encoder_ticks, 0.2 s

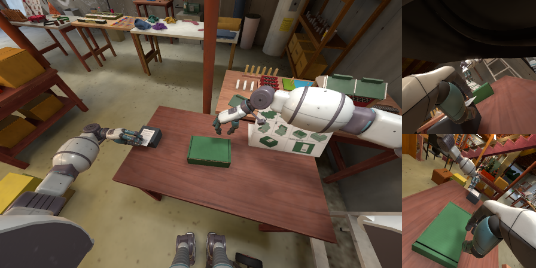R joints 75 57 -82 114 91 -50 -33, 546 -124 182, 1 1 -100, 14 99 1, 27, tips 22 34 153, 30 82 154, 6 82 155. L joints 29 42 -17 61 132 -102 -105, 542 369 81, -5 -79 -62, 4 61 -79, 26, tips 21 -33 154, 30 -78 155, 6 -81 154. Torso joints 555. Base. Head 0 54. Camera 120 0 745, 59 0 -81, 0 -100 0
2898,2692,1113,3340,3084,1482,1673,27,22,34,153,30,82,154,6,82,155,2377,2529,1853,2737,3554,892,859,26,21,-33,154,30,-78,155,6,-81,154,555,0,0,2048,2048,2662

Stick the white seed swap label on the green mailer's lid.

2898,2692,1113,3340,3084,1482,1673,28,22,34,153,30,82,154,6,82,155,2377,2529,1853,2738,3555,892,859,16,21,-38,154,30,-71,155,6,-76,154,555,0,0,2048,2048,2662
